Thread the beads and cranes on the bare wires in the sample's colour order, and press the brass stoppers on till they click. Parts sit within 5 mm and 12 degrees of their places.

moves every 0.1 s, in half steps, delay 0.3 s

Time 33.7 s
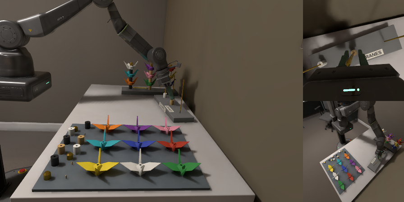C517 R533576517542591498497500400030e440460518

R493400495
R482418486
R464444468500506500503
R441472449500516500500
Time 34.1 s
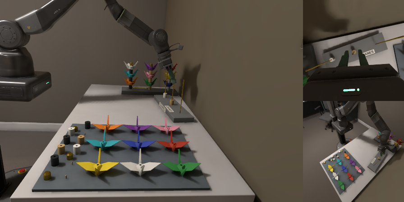C517 R534554517542591498497500400030e433448516

R425498435500524500500
R420516428500530500500
R418524426500534500500
R418528428500534500500
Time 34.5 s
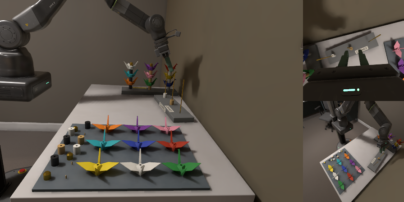C517 R526541511542591496491500400033e424437513

R418528428500534500500
R418526428500534500500
R416526428500534500500
R416528428500534500500
